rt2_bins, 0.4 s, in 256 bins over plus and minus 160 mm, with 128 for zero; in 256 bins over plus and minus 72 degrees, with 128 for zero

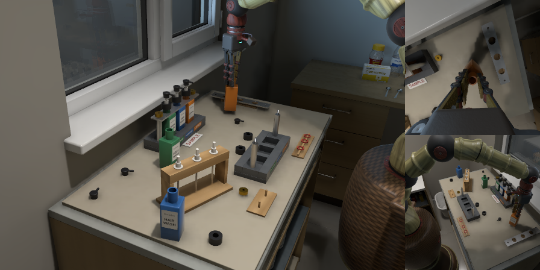R 739 41 151, 0 0 -100, 4 -100 0, 21. Base. Camera -242 1075 655, 66 -59 -47, -66 -75 3

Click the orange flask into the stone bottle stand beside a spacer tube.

0 73 148 175 128 128 118 232 128 128 128
